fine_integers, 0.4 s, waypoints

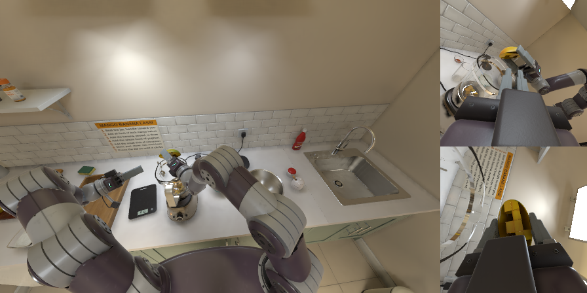R 536 190 1356, 81 59 -1, -27 38 88, 65. L 459 306 1358, 53 -85 1, -67 -41 62, 12. Base. Head -6 43. Camera 25 -5 1873, 73 -7 -68, -10 -99 0
53599,19040,135569,3890,17039,13110,6537,45936,30610,135757,16549,-2874,11238,1207,0,0,0,-1007,7514

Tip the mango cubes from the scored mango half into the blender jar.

54008,19153,135717,6101,17005,14998,5914,46809,29240,135431,16073,-340,9269,907,19,21,2,-1019,7511
